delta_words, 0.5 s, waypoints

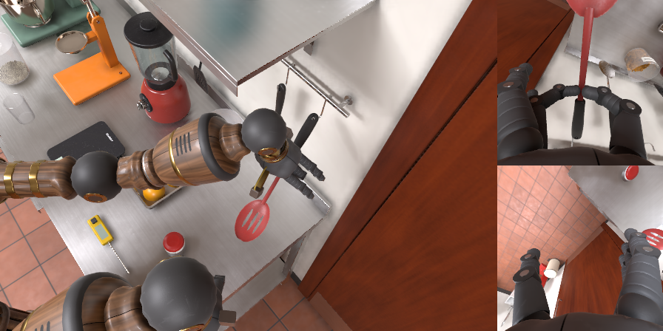R -60 637 81, 0 100 0, 10 0 99, 126, tips 0 -75 145, 23 74 147, 0 74 147, -23 74 147. L 99 740 421, 26 94 23, -82 9 56, 1, tips 0 12 129, 23 -78 145, 0 -7 131, -23 -78 145. Camera 1140, 2 86 50, 100 -3 0

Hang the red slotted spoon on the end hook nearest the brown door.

R right 0 L right 2 down 10 away 2 tipaway 1 tipright 2 close 1t500487492i500500500m500523480r500500500
